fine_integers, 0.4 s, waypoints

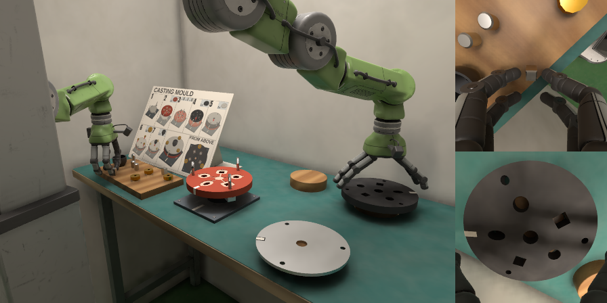R 551 -453 56, 0 0 -100, -46 89 0, 126, tips 19 -101 127, 18 102 129, -18 102 129, -18 -101 130. L 329 317 43, -1 0 -100, -88 -47 1, 26, tips 18 21 147, 18 -21 147, -18 -21 147, -18 21 147. Base. Camera -304 -528 406, 81 50 -30, 52 -85 -2
55082,-45300,5636,7399,-30512,20,12610,1873,-10052,12738,1842,10206,12869,-1842,10236,12861,-1842,-10079,12959,32856,31669,4310,26896,-16169,-66,2567,1842,2067,14698,1842,-2100,14675,-1842,-2100,14675,-1842,2099,14674,0,0,0

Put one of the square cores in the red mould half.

55136,-45328,5705,7394,-30519,18,12610,1872,-10045,12737,1842,10183,12894,-1842,10242,12854,-1842,-10187,12856,32860,31657,4317,26899,-16170,-68,1406,1842,1467,14698,1842,-1600,14675,-1842,-1600,14675,-1842,1599,14674,-1,-5,1
